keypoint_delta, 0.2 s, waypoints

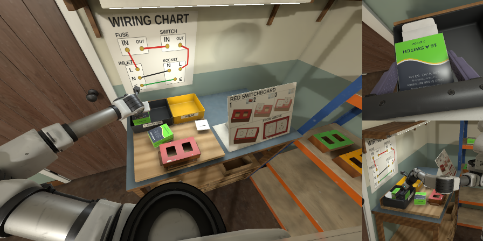R -230 465 497, -21 74 64, 95 0 31, 87. Base. Camera 600, 0 74 67, 100 0 0

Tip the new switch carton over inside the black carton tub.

R501473498504498504493499501 B500500500
